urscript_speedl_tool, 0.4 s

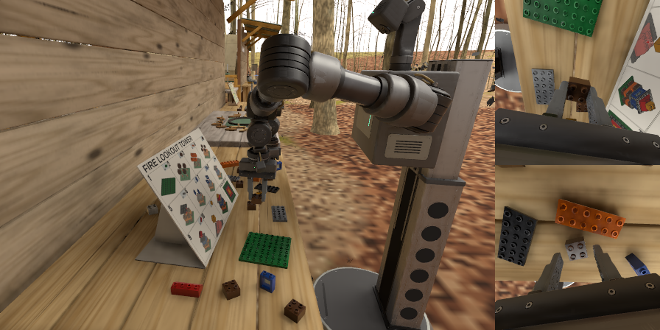R 104 439 1131, 1 100 0, -21 0 98, 50. L 35 387 778, 0 100 1, -98 0 20, 31. Base. Camera 1237, 0 34 94, 100 -1 0

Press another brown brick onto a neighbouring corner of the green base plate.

speedl(in_tool([0.001, -0.002, 0.034, 0.00, 0.00, 0.00]), a=5) # right
rq_move(140) # right
speedl(in_tool([0.000, 0.000, 0.000, 0.00, 0.00, 0.00]), a=5) # left
rq_move(255) # left
set_base([0.000, 0.000, 0.000])
